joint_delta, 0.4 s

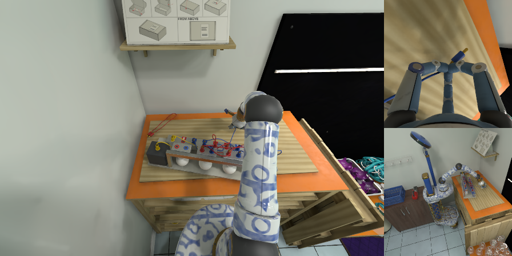R joints 12 48 -6 84 17 23 40, 686 -164 914, 43 -8 -90, 31 -93 22, 0, tips 0 -6 135, 5 4 134, -7 4 136. Torso joints 571. Base. Head -3 46. Camera 21 147 1597, 70 -4 -72, -5 -100 0

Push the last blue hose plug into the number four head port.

R498395551647431353367501t500511491i489493490m514492488 B500500500 E500501
